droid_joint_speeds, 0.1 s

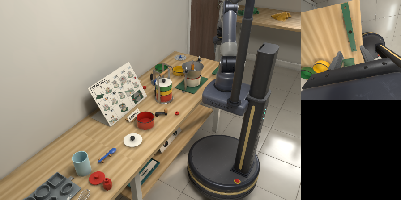R joints 60 40 84 1 56 22, 296 -411 188, 0 1 -100, -99 -13 -1, 58. Torso joints 571. Base. Camera -469 1530 1182, 50 -64 -59, -81 -58 -5

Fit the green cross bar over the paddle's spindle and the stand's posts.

[-0.01, 0.48, 0.13, -0.02, -0.63, 0.19, 0.48, 0.000, 0.000, 0.000, 0.00]
